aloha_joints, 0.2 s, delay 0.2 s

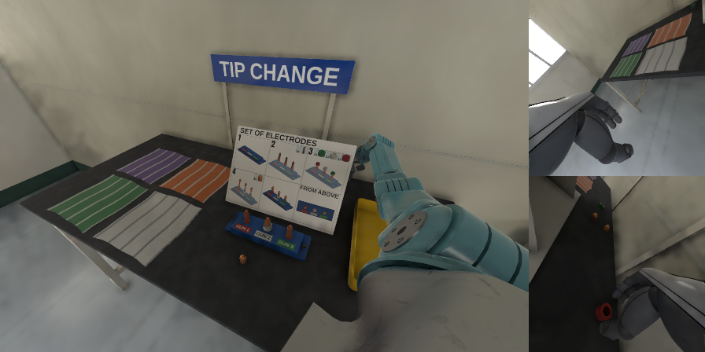R joints 25 57 41 39 49 -65 -57, 354 -792 40, -3 -15 -99, 98 -21 0, 46, tips 15 17 125, 21 78 125, 4 78 125. L joints 64 76 -46 130 68 -75 40, 447 299 213, 0 0 -100, -98 20 0, 41, tips 15 -19 124, 21 -75 125, 4 -75 125. Torso joints 297. Base. Head -46 37. Camera 133 -62 546, 55 -57 -60, -72 -70 0
[1.122, 1.326, -0.800, 2.275, 1.183, -1.309, 0.706, 0.43, 0.015, -0.019, 0.124, 0.021, -0.075, 0.125, 0.004, -0.075, 0.125, 0.430, 0.999, 0.717, 0.685, 0.862, -1.130, -0.992, 0.48, 0.015, 0.017, 0.125, 0.021, 0.078, 0.125, 0.004, 0.078, 0.125, 0.297, 0.000, 0.000, 0.000, -0.801, 0.649]

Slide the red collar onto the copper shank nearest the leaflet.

[1.122, 1.326, -0.800, 2.275, 1.183, -1.308, 0.706, 0.43, 0.015, -0.018, 0.124, 0.021, -0.075, 0.125, 0.004, -0.075, 0.125, 0.457, 0.985, 0.702, 0.611, 0.867, -1.074, -1.045, 0.48, 0.015, 0.016, 0.125, 0.021, 0.078, 0.126, 0.004, 0.078, 0.125, 0.297, 0.000, 0.000, 0.000, -0.799, 0.649]
